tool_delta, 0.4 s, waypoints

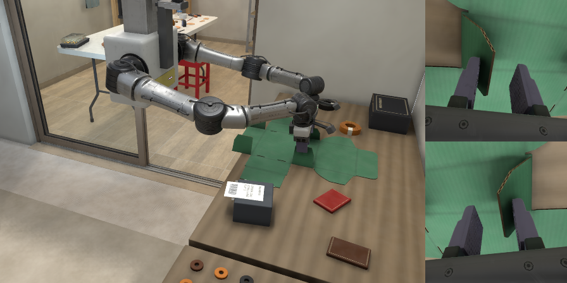R 356 672 1182, 17 98 11, -33 17 -93, 39. L 410 672 1324, 4 98 -19, -37 -16 -91, 39. Base. Camera 739, 1 49 87, 100 -3 0

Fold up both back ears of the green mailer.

R497481525507507499499 L496519524493507501499 B500500500
